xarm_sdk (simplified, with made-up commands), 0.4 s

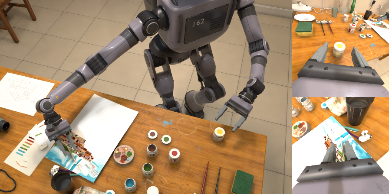R 346 -772 48, 70 9 -70, 12 -99 -1, 32. L 546 -133 70, 32 -88 -34, -94 -34 0, 75. Camera 936 -654 1055, -55 23 -80, 44 90 -4
right.set_servo_cartesian([345.8, -771.8, 48.1, -179.1, -45.2, 6.1])
right.set_gripper_position(289)
left.set_servo_cartesian([545.5, -133.0, 70.3, 179.2, -69.9, -69.5])
left.set_gripper_position(678)

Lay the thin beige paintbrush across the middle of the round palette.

right.set_servo_cartesian([347.0, -773.3, 42.5, -179.1, -45.2, 5.6])
right.set_gripper_position(217)
left.set_servo_cartesian([545.5, -133.1, 70.3, 179.2, -69.9, -69.5])
